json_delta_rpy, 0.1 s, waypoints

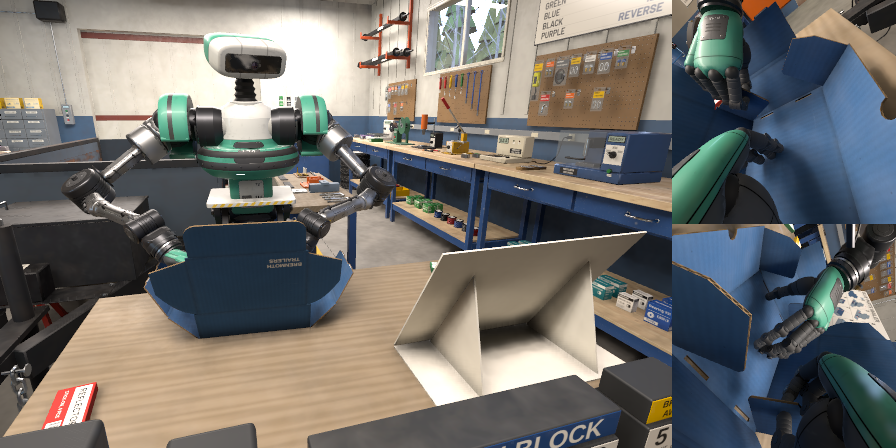R 515 -116 852, 50 4 -86, 6 99 9, 0, tips 17 37 106, 20 51 107, 7 45 62, -11 43 56, -22 42 51. L 463 26 815, 2 -3 -100, -29 96 -3, 96, tips 13 11 122, 21 -106 124, 5 -106 126, -12 -107 122, -28 -103 103. Base. Camera 1260 -1 1252, -93 22 -29, 23 97 0

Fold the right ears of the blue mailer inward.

{"right": {"position": {"x": -9.5, "y": -2.0, "z": -19.8}, "rotation": {"roll": -0.2, "pitch": -2.1, "yaw": 0.8}, "thumb": {"thumb_x": 2.8, "thumb_y": 12.1, "thumb_z": -5.3}, "index": {"index_x": 1.7, "index_y": -10.7, "index_z": -7.0}, "middle": {"middle_x": 0.0, "middle_y": 0.0, "middle_z": 0.2}, "ring": {"ring_x": 0.2, "ring_y": -0.2, "ring_z": 0.1}, "little": {"little_x": 0.4, "little_y": 0.0, "little_z": 0.0}}, "left": {"position": {"x": -0.2, "y": 3.9, "z": -13.1}, "rotation": {"roll": 0.9, "pitch": 1.5, "yaw": 0.7}, "grip": 0.91, "thumb": {"thumb_x": 1.9, "thumb_y": -4.1, "thumb_z": 1.0}, "index": {"index_x": 0.4, "index_y": -0.4, "index_z": 0.3}, "middle": {"middle_x": -2.7, "middle_y": 6.5, "middle_z": 2.0}, "ring": {"ring_x": -0.6, "ring_y": -0.2, "ring_z": 0.0}, "little": {"little_x": -0.1, "little_y": -0.9, "little_z": -0.7}}, "base": {"forward": 0.2, "left": 0.2, "turn_left": 0.1}}
